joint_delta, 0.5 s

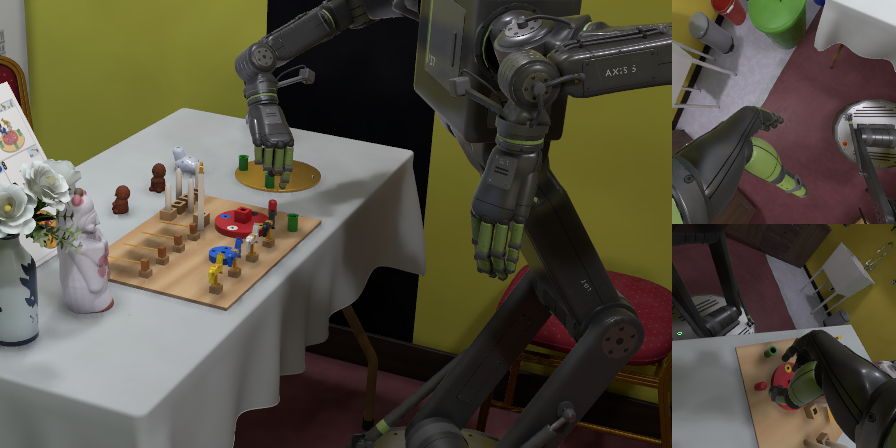R joints 24 73 -48 111 103 -63 -78, 308 -278 835, 0 -2 -100, -15 99 -2, 28, tips 15 17 124, 15 77 125, 7 44 74, -10 40 66, -22 39 60. L joints 65 132 -69 136 101 -78 41, 141 430 1029, -47 -32 -83, -68 -47 56, 96, tips 15 12 123, 21 -106 124, 4 -106 125, -13 -107 122, -28 -104 102. Torso joints 450. Base. Camera 726 1685 1635, -24 -88 -41, -97 24 6

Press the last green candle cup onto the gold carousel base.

R446477465581351654729499t500500501i500500500m500500500r500500500l500500500 B500500500
